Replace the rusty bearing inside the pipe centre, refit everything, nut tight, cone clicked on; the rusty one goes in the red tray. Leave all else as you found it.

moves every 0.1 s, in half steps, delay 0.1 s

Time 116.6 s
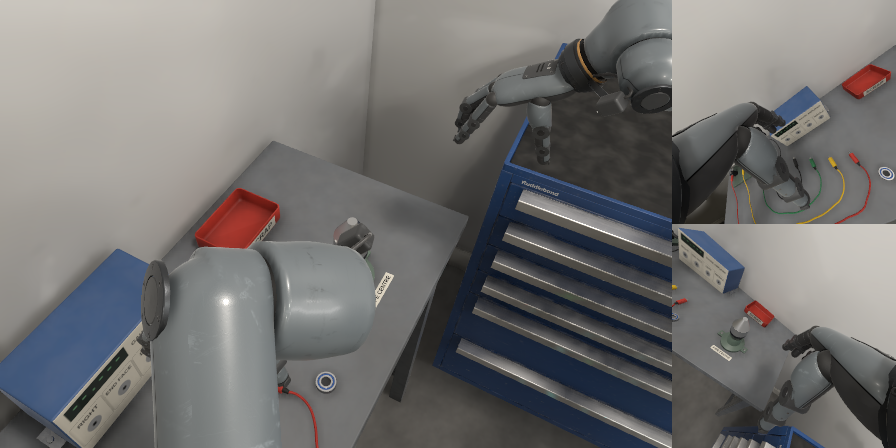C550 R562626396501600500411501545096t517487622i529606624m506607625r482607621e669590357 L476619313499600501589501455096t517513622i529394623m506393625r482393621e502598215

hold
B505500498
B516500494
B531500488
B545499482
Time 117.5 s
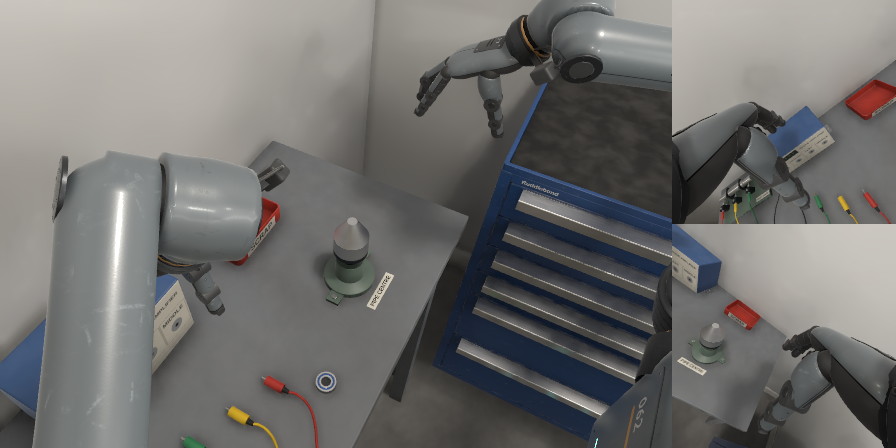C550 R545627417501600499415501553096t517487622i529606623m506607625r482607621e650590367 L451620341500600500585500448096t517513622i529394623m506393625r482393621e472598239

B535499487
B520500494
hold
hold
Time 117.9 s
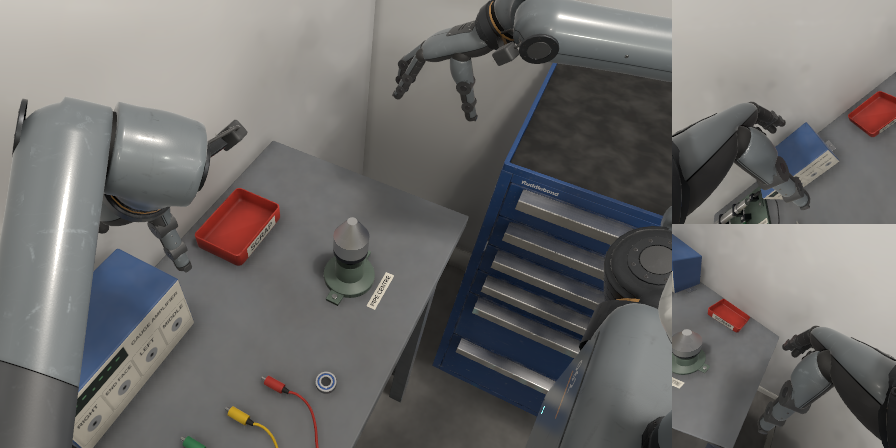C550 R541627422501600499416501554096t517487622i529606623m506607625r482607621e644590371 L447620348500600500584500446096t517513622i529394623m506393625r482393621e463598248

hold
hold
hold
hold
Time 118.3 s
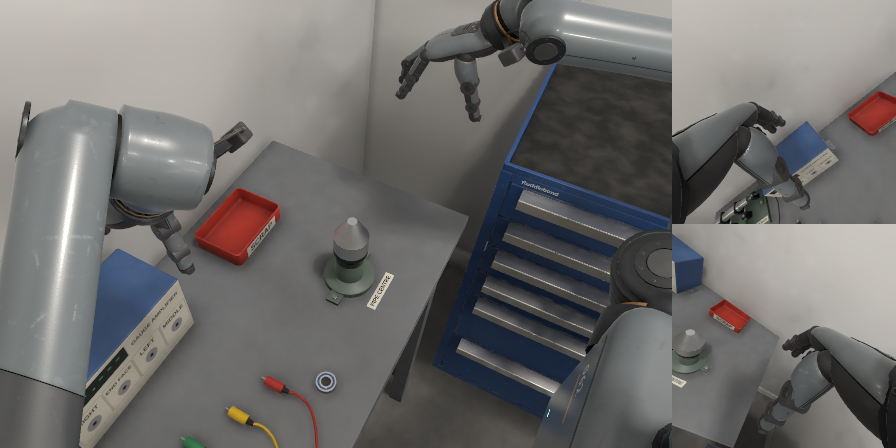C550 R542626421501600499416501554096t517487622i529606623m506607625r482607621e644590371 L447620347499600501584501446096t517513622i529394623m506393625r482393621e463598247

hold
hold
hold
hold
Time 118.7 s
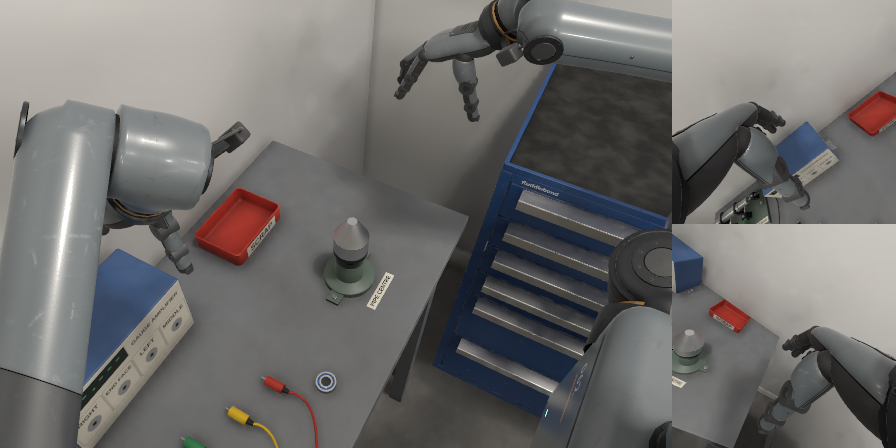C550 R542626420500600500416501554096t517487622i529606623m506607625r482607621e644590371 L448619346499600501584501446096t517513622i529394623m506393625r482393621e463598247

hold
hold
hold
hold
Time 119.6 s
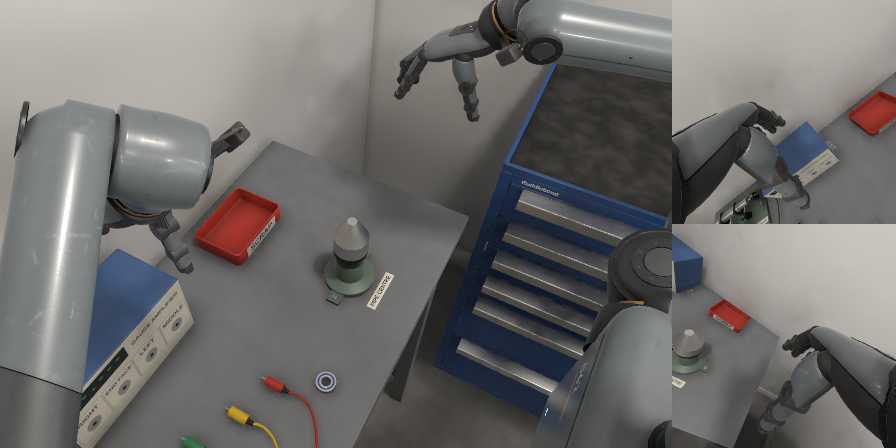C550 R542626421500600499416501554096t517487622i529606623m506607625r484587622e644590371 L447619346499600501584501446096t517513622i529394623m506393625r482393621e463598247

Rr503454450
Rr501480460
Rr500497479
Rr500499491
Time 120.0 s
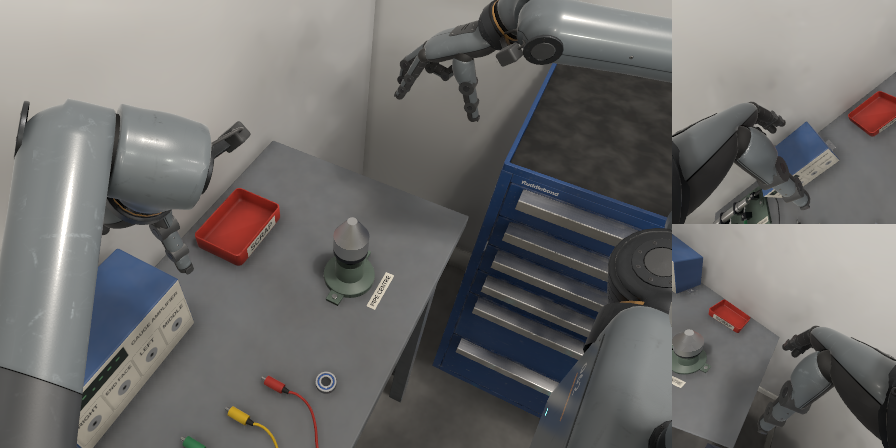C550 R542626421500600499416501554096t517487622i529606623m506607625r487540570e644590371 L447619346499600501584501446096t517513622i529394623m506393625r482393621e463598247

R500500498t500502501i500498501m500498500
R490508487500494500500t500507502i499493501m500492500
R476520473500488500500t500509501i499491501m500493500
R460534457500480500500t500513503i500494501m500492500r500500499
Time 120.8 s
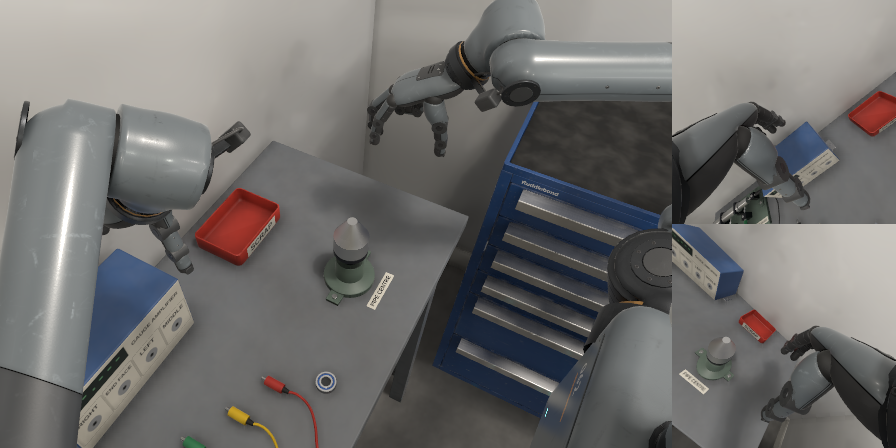C550 R527638405501600500405501530079t517500624i528594625m506596625r487540566e639591379 L447619346499600501584501446096t517513622i529394623m506393625r482393621e463598247

R439552429500468500500t500505500i500497500m500496500r500501500
R441548433500468500500t500493498i500503499m500502500r500500501
R444546437500470502500
R457536451500478502500
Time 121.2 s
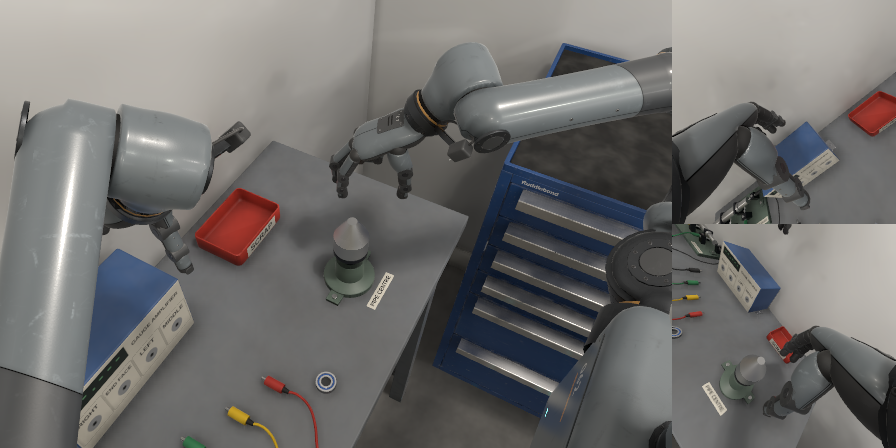C550 R513650389501600500400501505078t517500623i528594625m506595625r487540567e628595389 L447619346499600501584501446096t517513622i529394623m506393625r482393621e463598247

R472524467498486502500
R488512483498492502500t500499500
R497502494
R500498500500500500500
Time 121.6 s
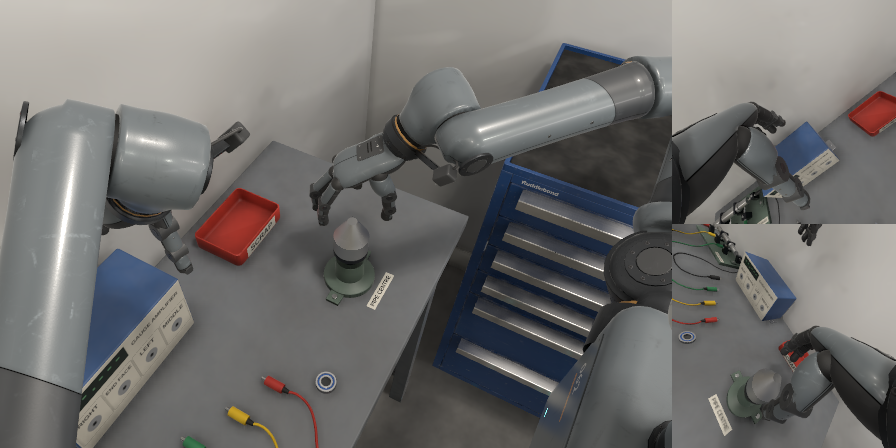C550 R510653386500600500400500500080t517499623i528595625m506595625r487540567e624597393 L447619346499600501584501446096t517513622i529394623m506393625r482393621e463598247

R500498500
R500500500
hold
hold
R500520500t500504500i500497500m500498500
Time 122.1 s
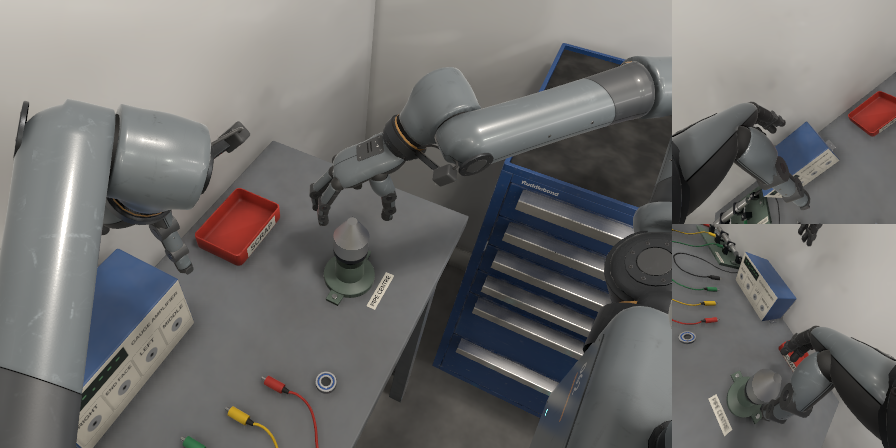C550 R510653386500600500400500500080t517499623i528595625m506595625r487540567e624597393 L447619346499600501584501446096t517513622i529394623m506393625r482393621e463598247

R500540500t500506501
R498556498t501522501i499489501m500490500r500500498
R498560498t500503500i500496500m500496500r500501500
R500552498t500512500i500493501m500494500r500500499
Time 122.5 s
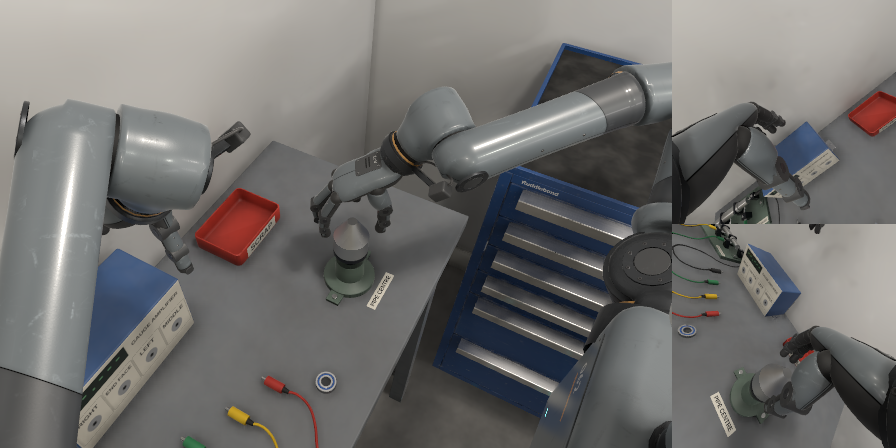C550 R510663386500600500400500500059t517512624i527587625m506588625r487540566e623600394 L447619346499600501584501446096t517513622i529394623m506393625r482393621e463598247

R500538500t500492499i500502499m500501500r500500501
R502522500
hold
hold
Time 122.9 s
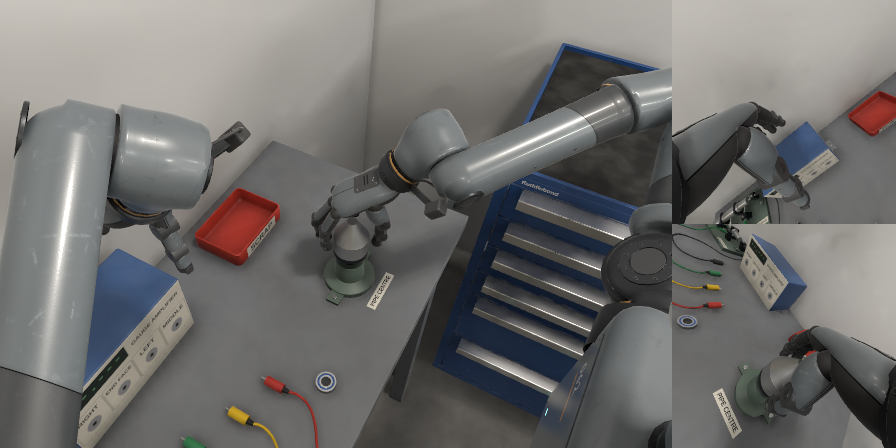C550 R510669386500600500400500500066t517506624i527588624m506589625r487540567e622601395 L447619346499600501584501446096t517513622i529394623m506393625r482393621e463598247

hold
Rt500506500i499493500m500494500
Rt500512500i499487500m500489500
Rt500513500i499487500m500488500
Rt500511500i500499500
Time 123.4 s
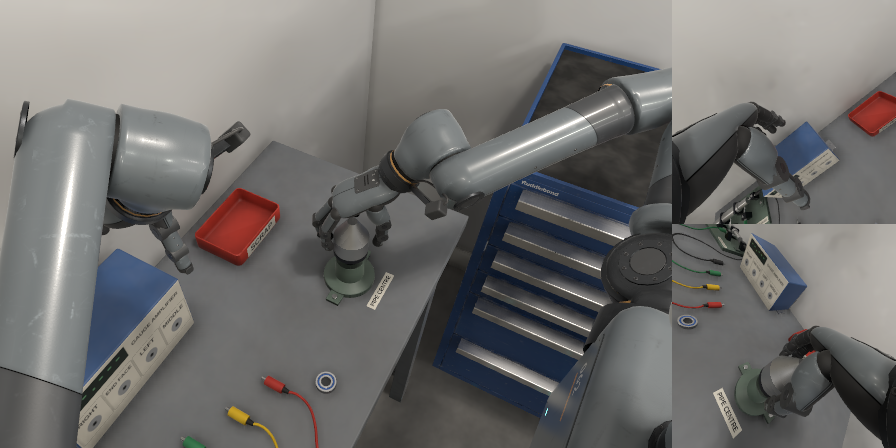C550 R510669386500600500400500500052t517513624i527582625m506582625r487540567e622601395 L447619346499600501584501446096t517513622i529394623m506393625r482393621e463598247

Rt500506500i500496500m500496499
R502500500t502525496i499488499m500488497r500500498
Rt504541487i498477496m500479493r500500497
Rt505547483i498474495m500475492
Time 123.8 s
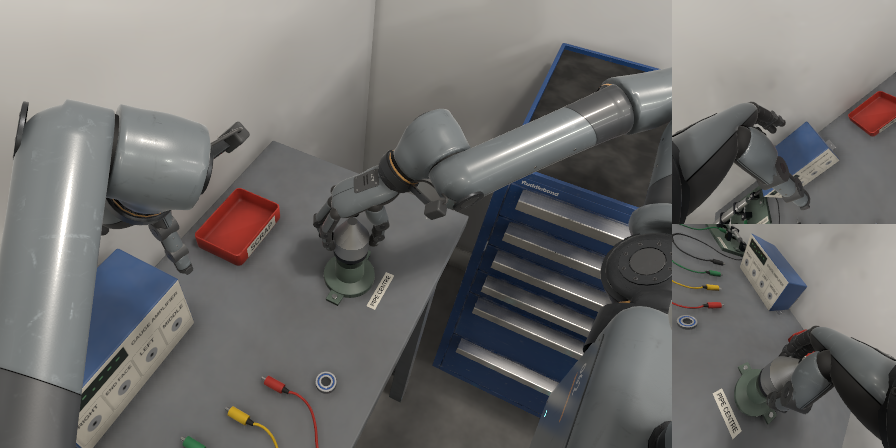C550 R510669386500600500400500500050t517515624i527581625m506582625r487540566e622601395 L447619346499600501584501446096t517513622i529394623m506393625r482393621e463598247

Rt505547482i498473494m500474492r500500497
Rr500500497
hold
Rr500500497
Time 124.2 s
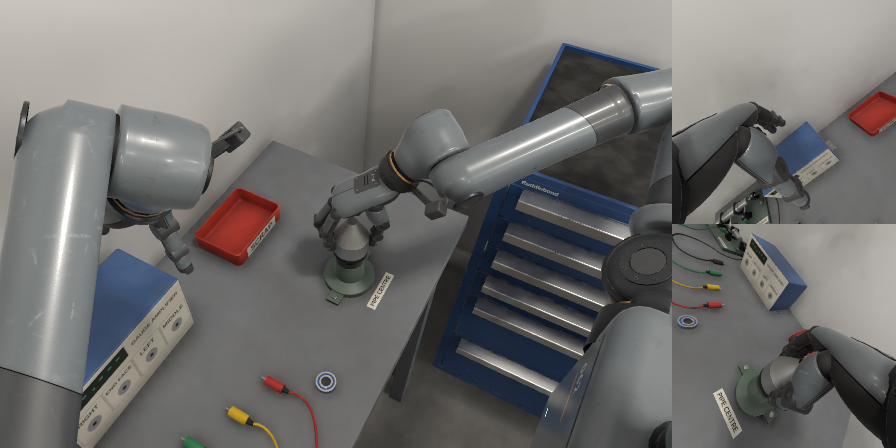C550 R510669386500600500400500500049t516516624i527581625m506581625r487540561e622601395 L447619346499600501584501446096t517513622i529394623m506393625r482393621e463598247

hold
R500492500
R500480500r500501497
R500466500
R500450500
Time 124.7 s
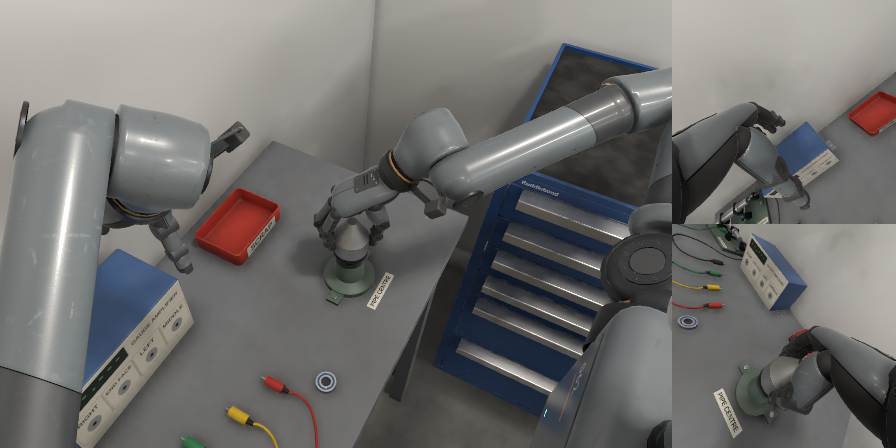C550 R510667386501600499400501500049t516516624i527581625m506581625r487541558e623600395 L447620347499600500584501446096t517513622i529394623m506393625r482393621e463598247

R502446498
R502450498t506547482r500501499
R500456500
hold
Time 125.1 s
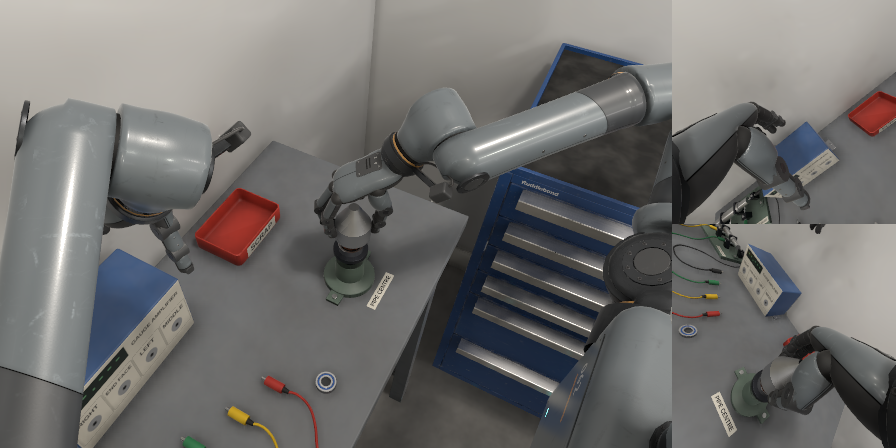C550 R510658386500600500400500500049t516516624i527581625m506581625r487542557e624598393 L447619347499600501584501446096t517513622i529394623m506393625r482393621e463598247

hold
R500496498
hold
hold
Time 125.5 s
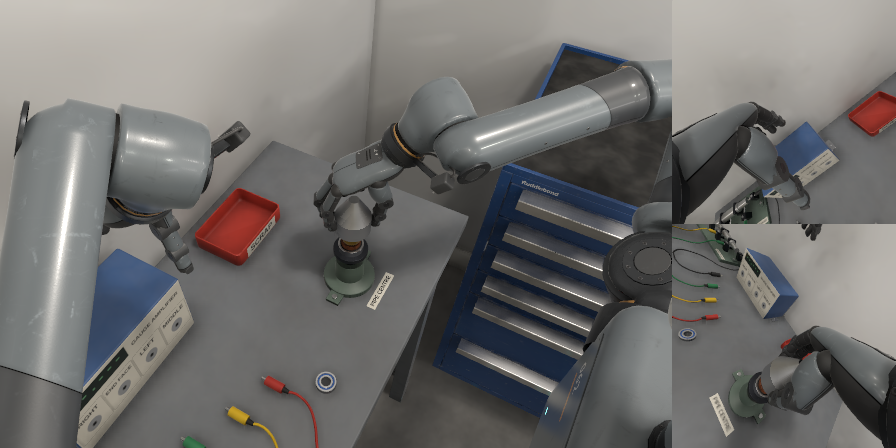C550 R510656386500600500400500500049t516516624i527581625m506581625r486542556e624598393 L447619347499600501584501446096t517513622i529394623m506393625r482393621e463598247

hold
R481494480
R459494461
R434496438e423538544
R418504426e395546546
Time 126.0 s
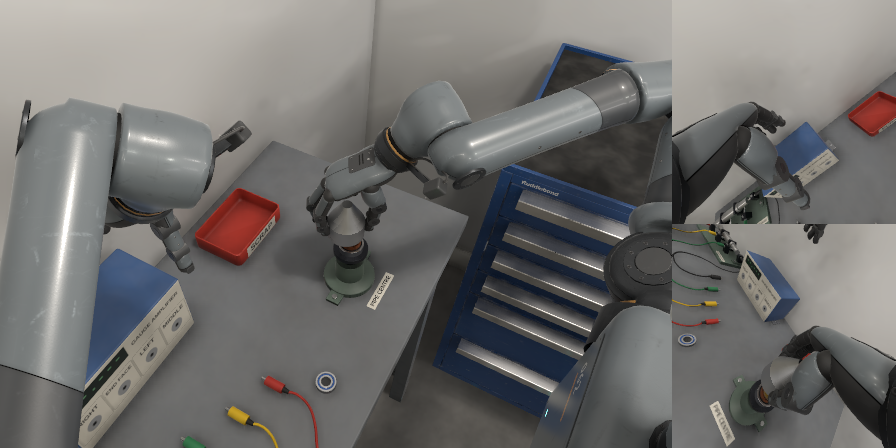C550 R504656381500600500400500500049t516516624i527580625m506581625r486542556e615603399 L448619347499600501584501446096t517513622i529394623m506393625r482393621e463598247

R420528424e390556538
R433560436e402562525
R456592457e431562513
R477608479
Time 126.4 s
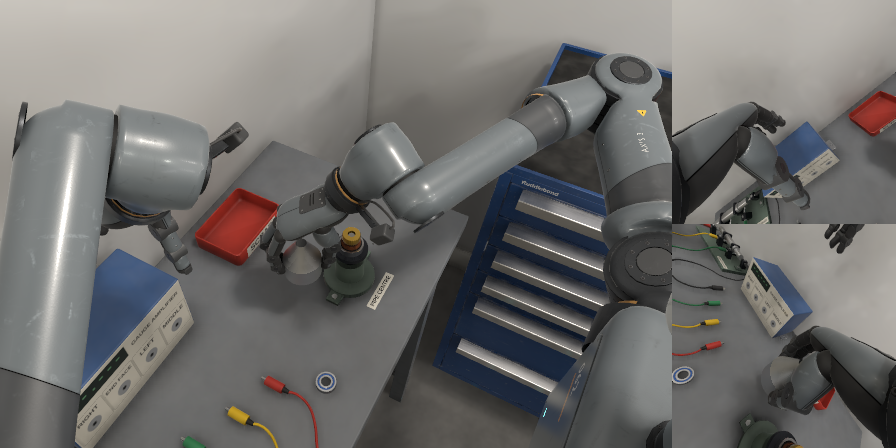C550 R488666366501600500400501500049t516516624i527581625m506581625r486542556e594616405 L447620346499600501584501446096t517513622i529394623m506393625r482393621e463598247

R490602487
R495586491
R497558494
R499534496
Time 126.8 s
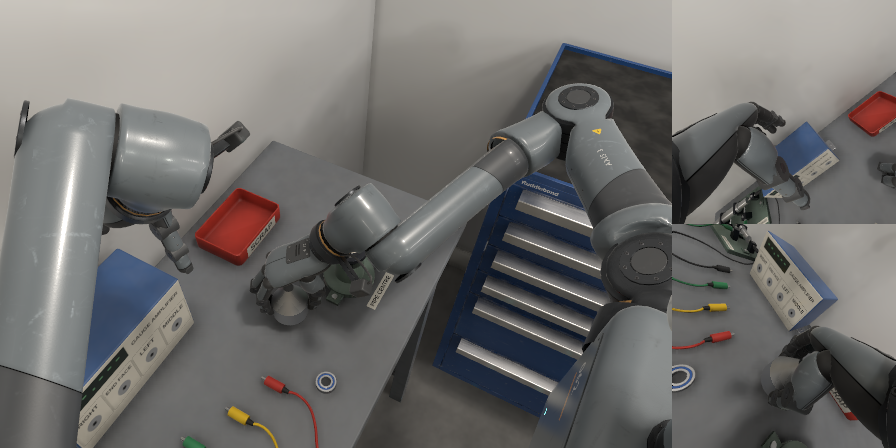C550 R486687364501600500400501500049t516516624i527581625m506581625r486542556e590627405 L447620347499600500584501446096t517513622i529394623m506393625r482393621e463598247

R500512498
hold
R502496500
hold
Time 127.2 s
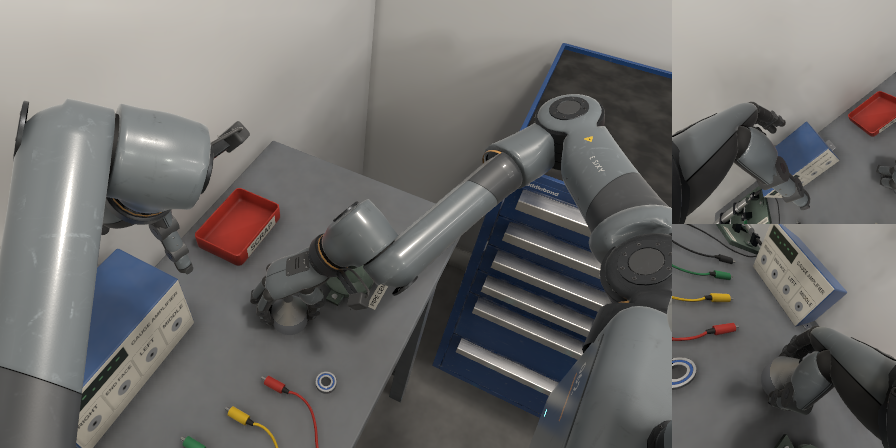C550 R485690363500600500400500500049t516516624i527581625m506581625r486542556e590629405 L447620347499600501584501446096t517513622i529394623m506393625r482393621e463598247

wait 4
R502494500
hold
hold
hold
R502500498t502526494i499486498m500486497
Rt500501500i500499500m500499500
Rt500499500i500501500m500501500
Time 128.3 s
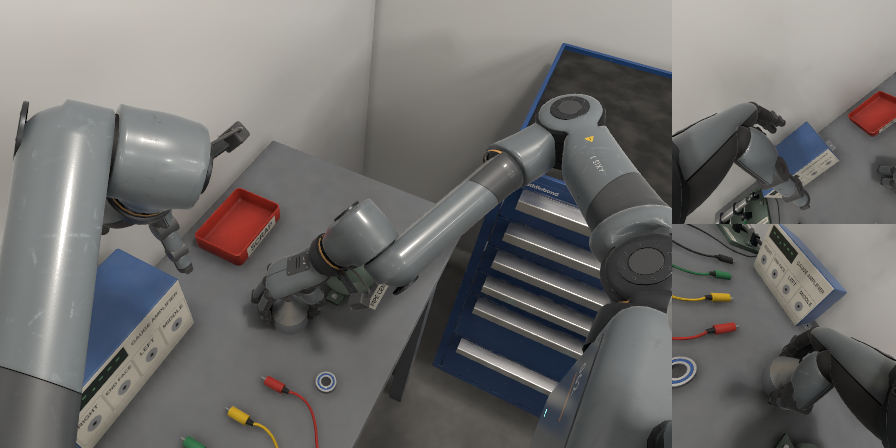C550 R486690363500600500400500500050t516515624i527581625m506582625r486542556e590629405 L447619347499600501584501446096t517513622i529394623m506393625r482393621e463598247

Rt500499500i500502500m500502500
Rt500499500i500502500m500502500
Rt500499500i500503500m500502500
Rt501491499i501508500m500508499r500499504
R500500500t501489499i501510500m500510499r500499505
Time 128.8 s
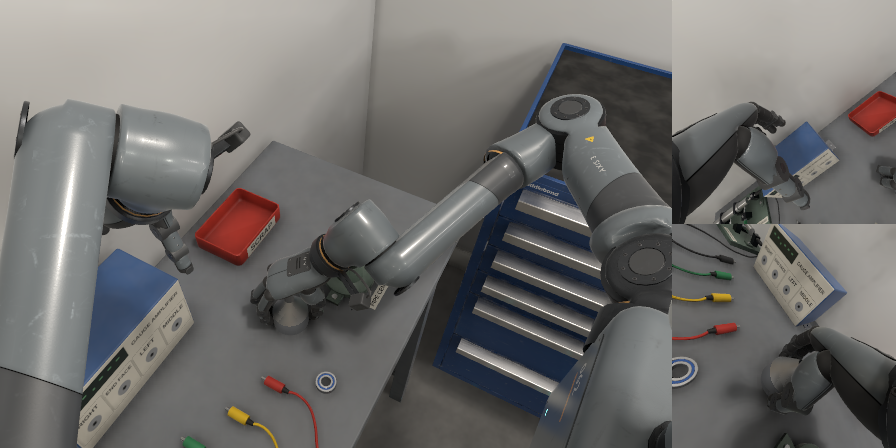C550 R486690363500600500400500500056t516512624i527584625m506585625r486542556e590628405 L447619346499600501584501446096t517513622i529394623m506393625r482393621e463598247

Rt501492500i501506500m500507500r500500506
Rt501498500i500501500m500501500r500499506
R502486502500502500500t500509501i499493500m500492500r500499506
R504460503500508500500t500513500i499488500m500488500
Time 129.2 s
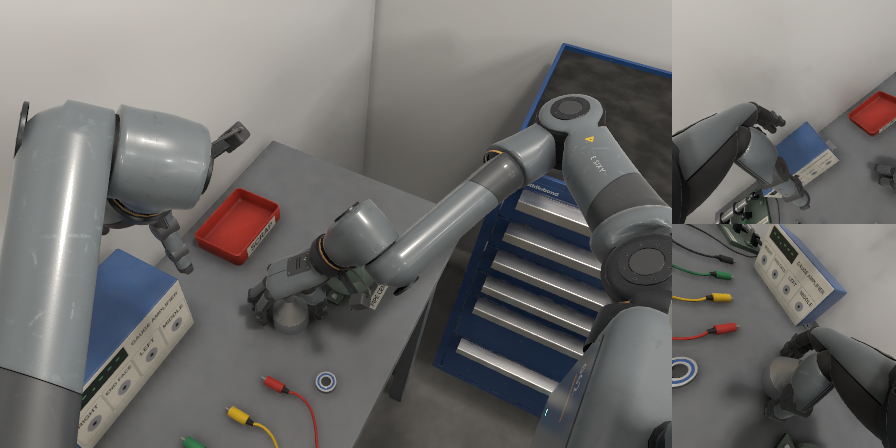C550 R486689363500600500400500501069t517505623i528590625m506591625r487541565e590628405 L447619346499600501584501446096t517513622i529394623m506393625r482393621e463598247

R507426505500514500500t500513500i499488500m500488500
R509396507500518500500t500499500i500498500m500497500e510444501 Le500500498
R511380509500522500500t501511499i500495500m500494499r500500499e510436499
R511374509500524500500t500499500i500498500m500498500r500500499e510436497
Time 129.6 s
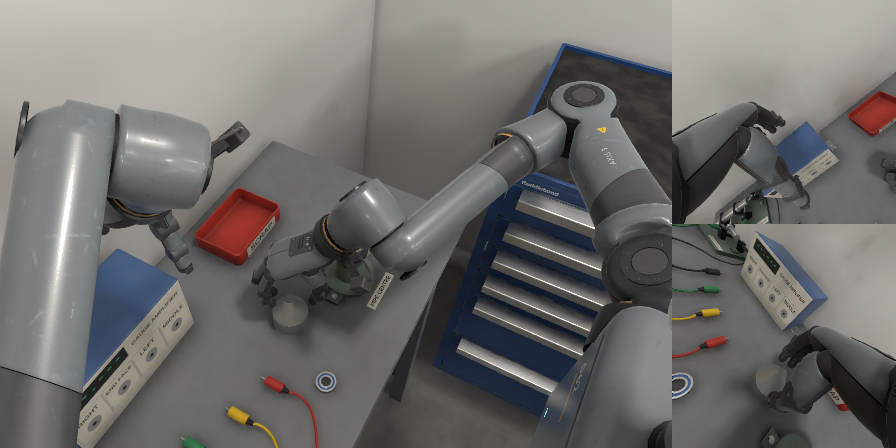C550 R487669365500600500401500514051t517514624i527581625m506581625r487540567e592618405 L447619346499600501584501446096t517513622i529394623m506393625r482393621e463597247

R511372511500524500500t500503500i500495500m500495500r500499500
R511370511500524498500t500510499i500494499m500494499r500500499
R520384518500532498500t502526494i499487498m500487497r500500497
R534406530500546500500t500503500i500497500m500498500r500501500
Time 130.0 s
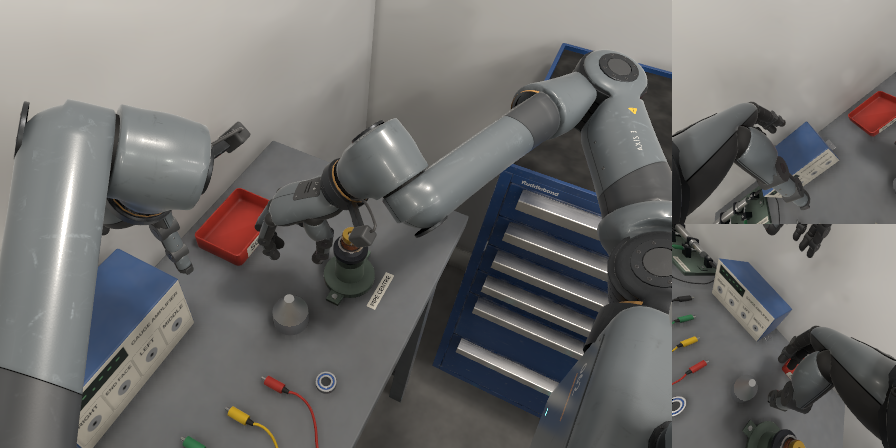C550 R490645367500600500405500530037t517521623i526575624m506575624r487540566e594606404 L447619346499600501584501446096t517513622i529394623m506393625r482393621e463598247

R548438544500564500500t500491501i500503501m500504501
R560470557500582498500t499484503m500507502r500500502
R560508559500586498500
R553544554500578500500
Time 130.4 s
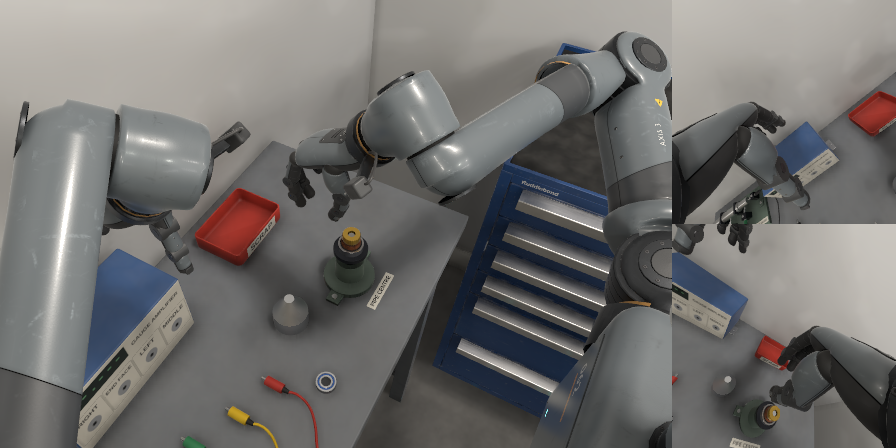C550 R502635378500600499437500577041t517519624i526575625m506576624r487540566e598602402 L448619346499600501584501446096t517513622i529394623m506393625r482393621e463598247

R540568541502558500500e510508501
R523576525502534498500e505518505
R512574513500518498500e492558513
R509572507500514500500e488586516
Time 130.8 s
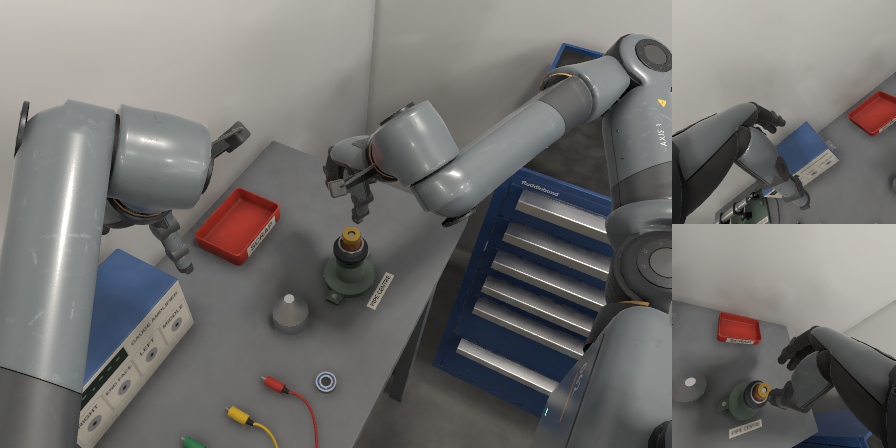C550 R508647384500600500462500592041t517518624i526575625m506576625r487540566e599608404 L448619346499600501584501446096t517513622i529394623m506393625r482393621e463598247

R507566507500512500500e489580509
R505554505500510500500e495550505
R504530501e500524502
Re502504500
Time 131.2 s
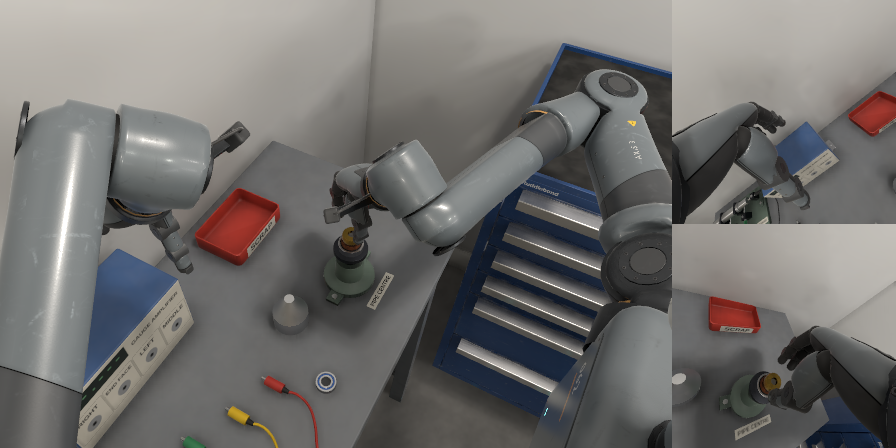C550 R510660386500600500469500595042t517518624i526575625m506576625r487540566e598619405 L447619347499600501584501446096t517513622i529394623m506393625r482393621e463598247

hold
hold
hold
hold
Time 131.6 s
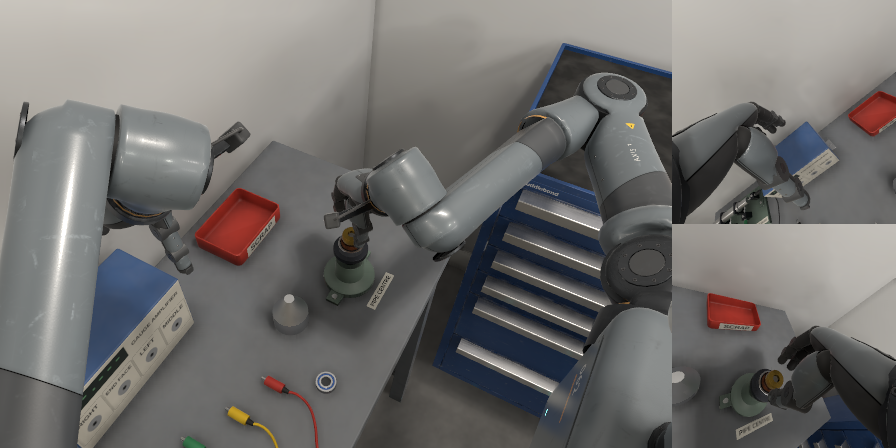C550 R510660385500600500469500595042t517518624i526575625m506576625r487540566e598619405 L447619346499600501584501446096t517513622i529394623m506393625r482393621e463598247

hold
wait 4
R498510500t500502500i500499500m500498500
R498522502
R500526502
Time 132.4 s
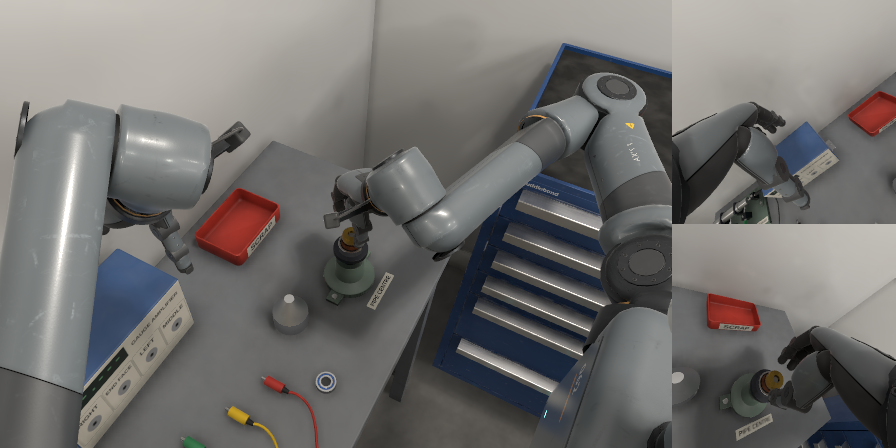C550 R510663386500600500469500595039t517519624i526575625m506575625r487540566e598620405 L447619346499600501584501446096t517513622i529394623m506393625r482393621e463598247

R500522500i500499500
R500514500
Rt500503500i500496500m500497500
R500500500t500508500i499491500m500492500
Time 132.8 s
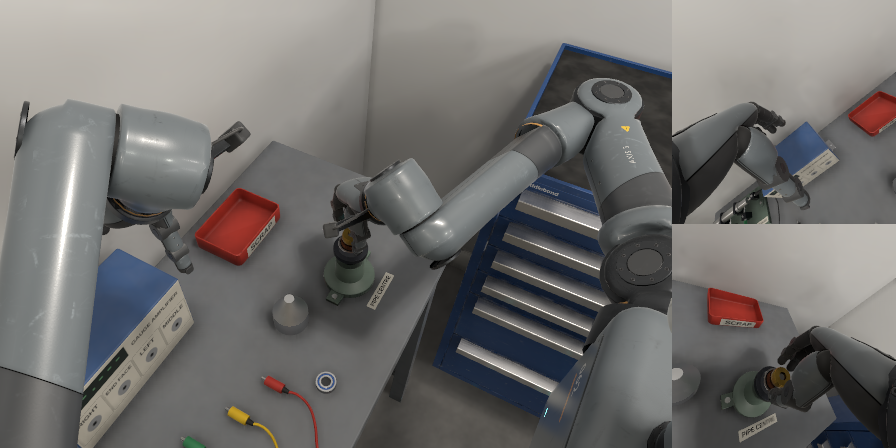C550 R510666386500600500469500595037t517520624i526574625m506574625r487540566e598621405 L447619346499600501584501446096t517513622i529394623m506393625r482393621e463598247

Rt500506500i499494500m500494500
Rt501512497i499493498m500494498r500500499
Rt503527491i499487496m500488495r500500497
Rt505542480i498479492m500481491
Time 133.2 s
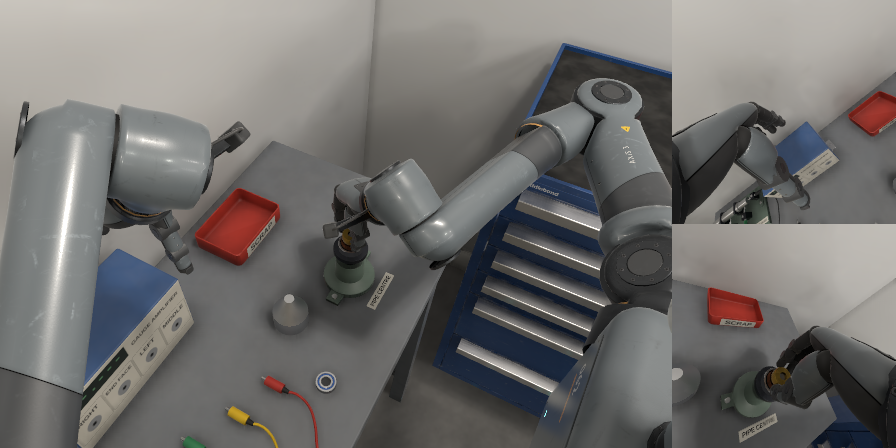C550 R510666386500600500469500595024t517526623i525566624m506566624r487540566e598621405 L447619346499600501584501446096t517513622i529394623m506393625r482393621e463598247

R500498500500498500500t506543479i498478492m500481492r500500497
R498498500500482500500t506543478i498477491m500481491r500500497e514544498 Le498500500
R498498500500464500500e527598490
R500496502500456502500t506541479r500500497e534622480
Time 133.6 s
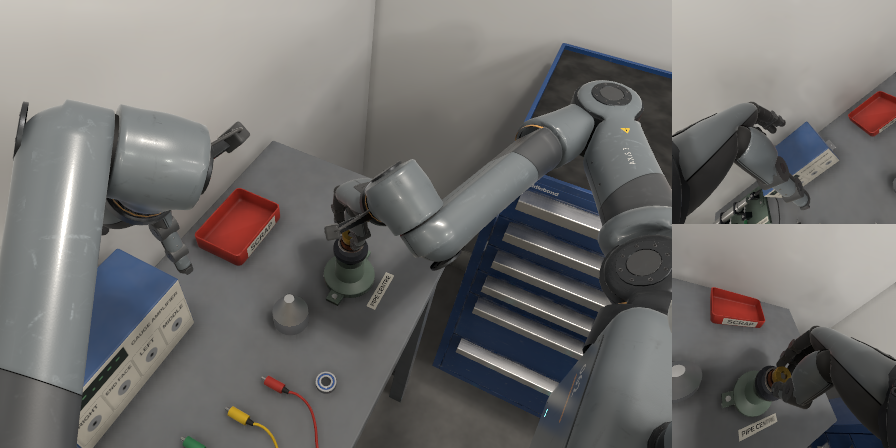C550 R510666385501600500461501592020t518529623i525566624m506565623r487540562e601631404 L447619346499600501584501446096t517513622i529394623m506393625r482393621e463598247

R498496502500446502500t504540480i498478492m500483492r500500497e532630466
R498496502502436500500t501538482i498479492m500485493e537616459
R500496502502430502500t500536484i498480493m500487494r500501498e542574462
R498496502502428502500t499534485i498481493m500488495r500501498
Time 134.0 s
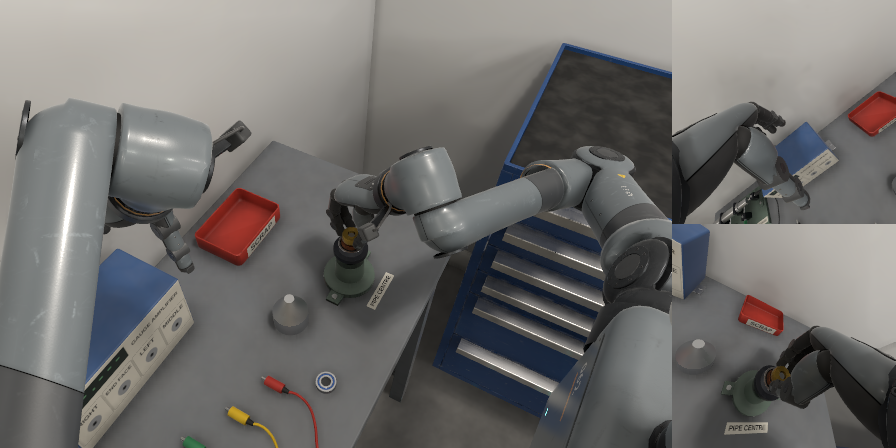C550 R510666386501600499423501563020t520529623i525566624m506563623r487541559e609653397 L447619346499600501584501446096t517513622i529394623m506393625r482393621e463598247

R500496502502428502500t500533486i499482494
R501496504502432502500t501532487i499483494r500501499
R499496504502454502500t502530488
R499496504500480500500i499484495m500487495r500501499
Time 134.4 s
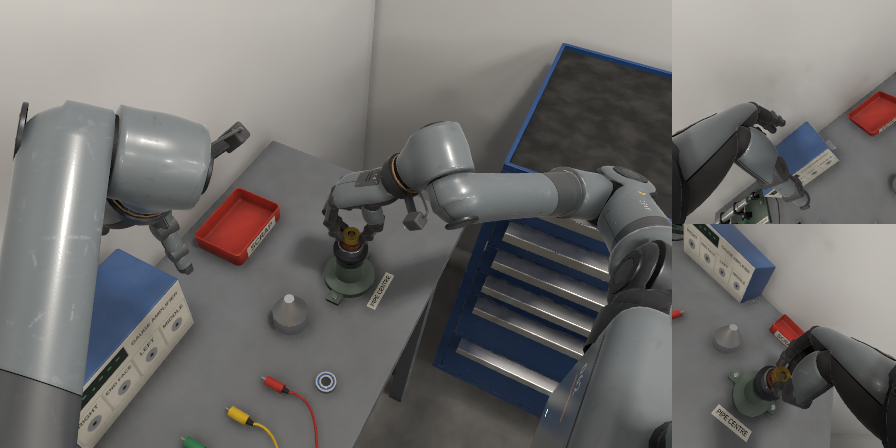C550 R510666385500600500403500525020t517529623i525566624m506565624r487542557e615654394 L447619346499600501584501446096t517513622i529394623m506393625r482393621e463598247

Rt502529489m500488495
hold
Rt502526491i499486496m500489496
Rt501511497i500494498m500495498
Rt500499500i500501500m500501500
Ri500501500
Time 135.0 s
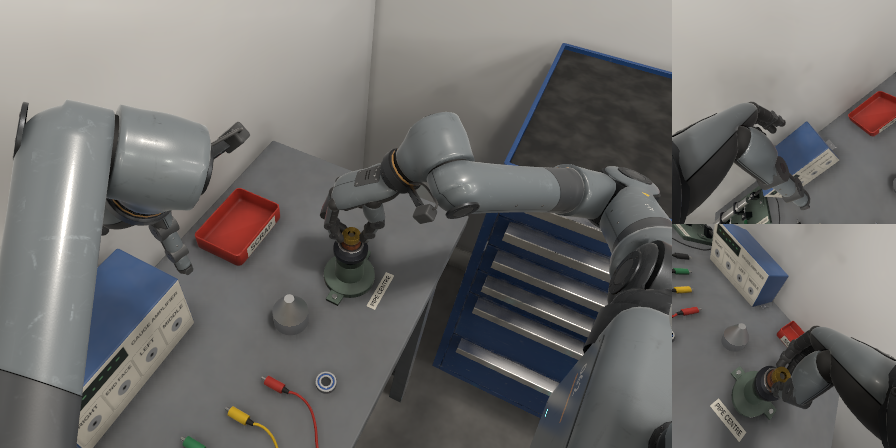C550 R510666386500600499402500521021t517528623i525566624m506565624r486543556e615654394 L447619346499600501584501446096t517513622i529394623m506393625r482393621e463598247

Rt500499500i500502500m500502500
Rt500499500i500502500m500502500
Rt500496500i500504500m500505500r500500501
Rt500491500i501509500m500508501r500499505
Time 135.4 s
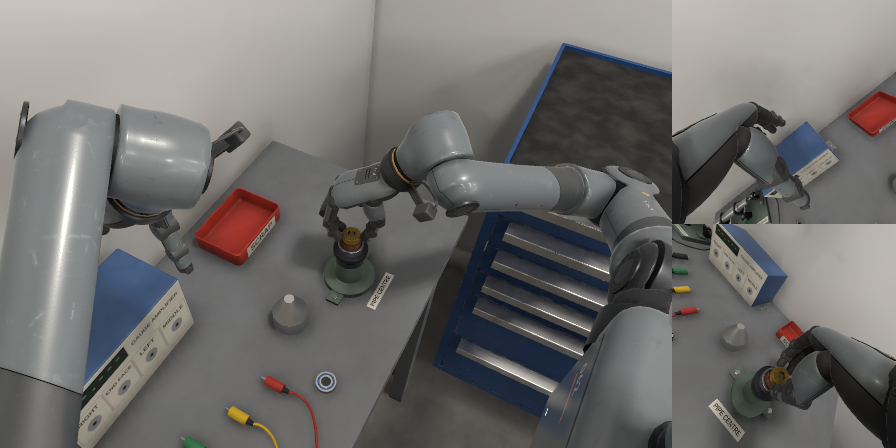C550 R510665386500600500402500521028t517524623i526569625m506568624r486543556e615654395 L448619347499600501584501446096t517513622i529394623m506393625r482393621e463598247

Ri501507500r500497506
Rt500496500i500503500r500498507
Rr500499505
Rr500500504
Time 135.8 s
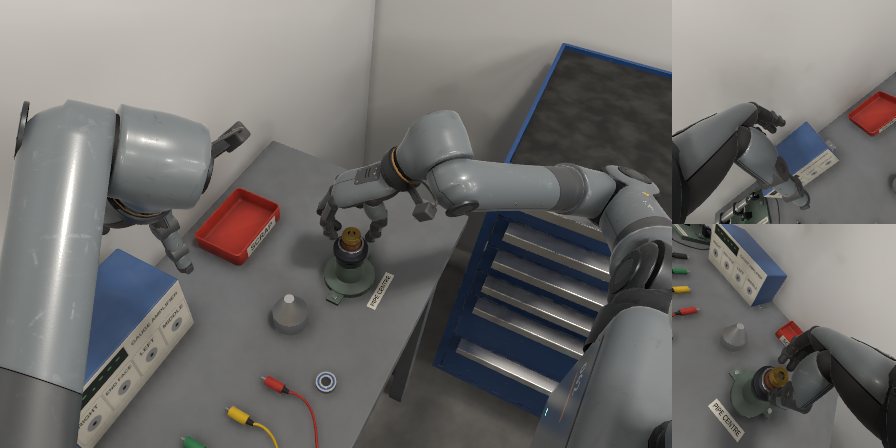C550 R510665386500600500402500521041t517518623i526576625m506574625r487540563e615654395 L447619347499600501584501446096t517513622i529394623m506393625r482393621e463598247

hold
Rr500500502
hold
hold
Re511478507
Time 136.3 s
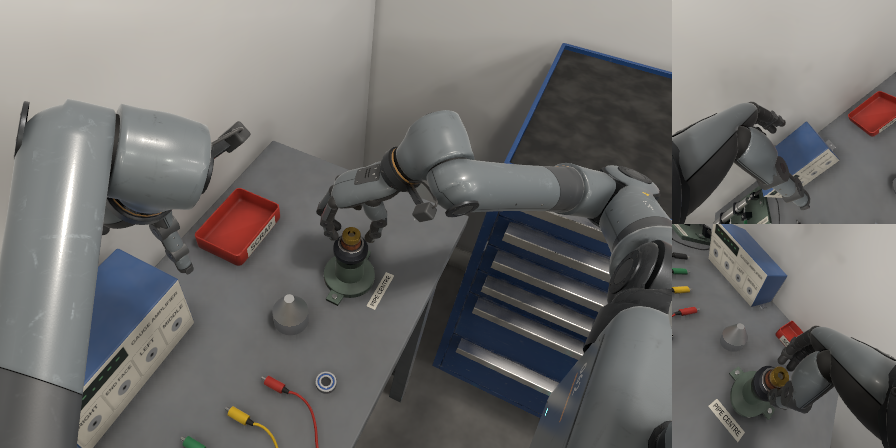C550 R510665386500600499402500521040t517518623i526575625m506575625r487540567e615654395 L447619346499600501584501446096t517513622i529394623m506393625r482393621e463598247

R500500498e522444515
Re529422519
Re526418515
Re519420510
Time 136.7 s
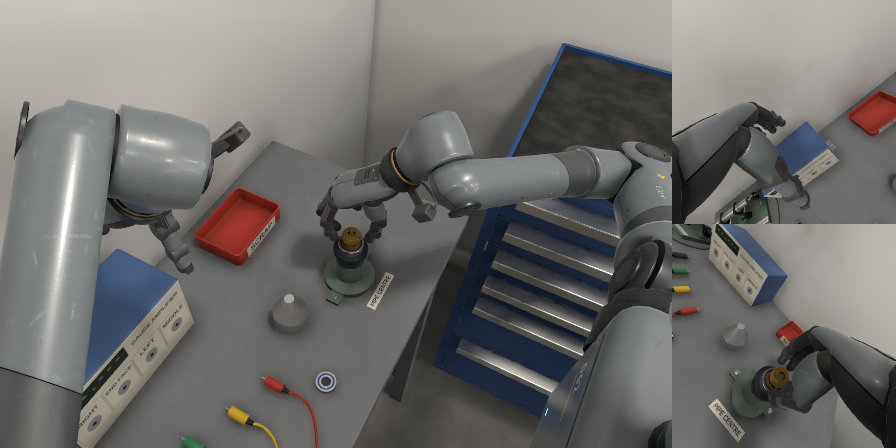C550 R510665386500600500402500521040t517518623i526575625m506575625r487540567e620639398 L447619346499600501584501446096t517513622i529394623m506393625r482393621e463598247

R500500498e519418506
Re514416502
R500500500500498500500e512418498
R500500500e505430495
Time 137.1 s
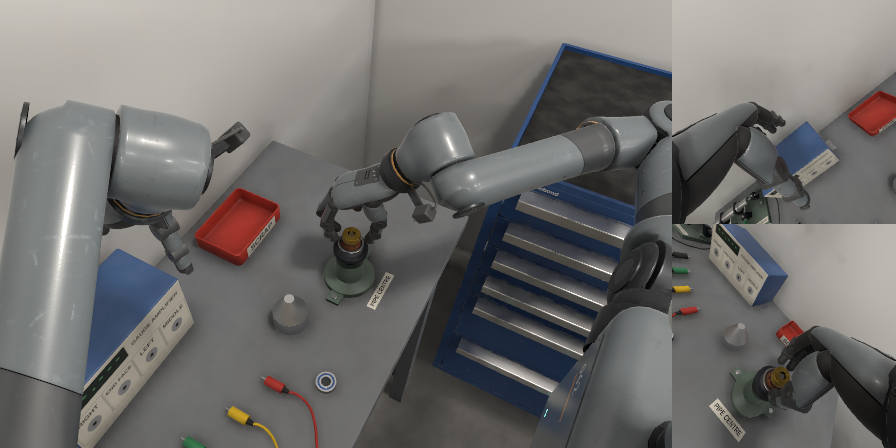C550 R510665386500600500402500521040t517518623i526575625m506575625r487540567e623622398 L447619346499600501584501446096t517513622i529394623m506393625r482393621e463598247

Re503456496
hold
hold
hold
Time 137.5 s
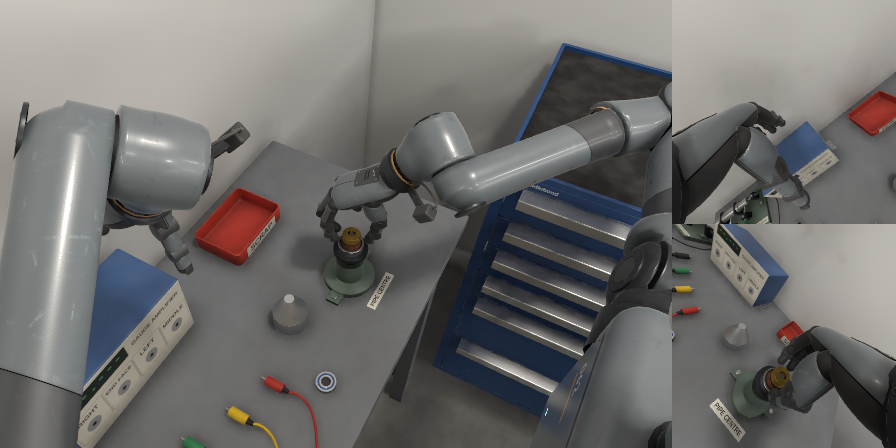C550 R510666386500600500402500521040t517518623i526575625m506575625r487540567e623616398 L447619346499600501584501446096t517513622i529394623m506393625r482393621e463598247

hold
R498498500 B499500500
R493498505 B496500500
R489500507 B493500500
R485500510 B490500501
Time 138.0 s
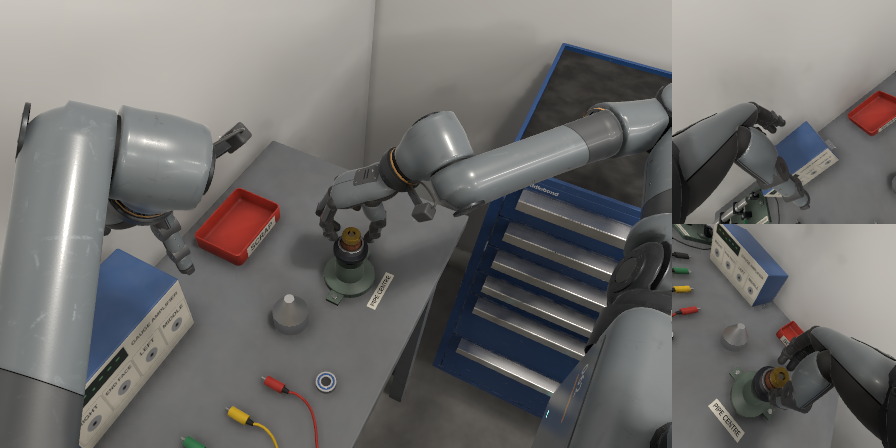C550 R510666386500600500402500521040t517518623i526575625m506575625r487540567e623618398 L449620346499600501584501446096t517513622i529394623m506393625r482393621e464598247

R481498512 B488500501
R477498511 L502498498 B487500501
R477498511 B486500501
R479500511 B488500501
